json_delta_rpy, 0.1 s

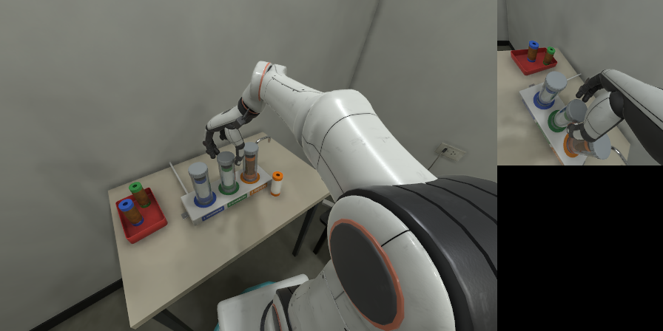R 529 68 199, -1 0 -100, 72 70 -1, 74, tips 22 19 176, 34 114 178, 9 115 178, -14 58 93, -30 55 84. Camera 21 133 609, 72 -21 -67, -28 -96 0

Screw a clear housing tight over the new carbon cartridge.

{"arm": {"grip": 0.48, "thumb": {"thumb_x": 0.2, "thumb_y": 1.2, "thumb_z": 0.0}, "index": {"index_x": 0.0, "index_y": -2.0, "index_z": 0.0}, "middle": {"middle_x": 0.0, "middle_y": -3.0, "middle_z": 0.0}}}
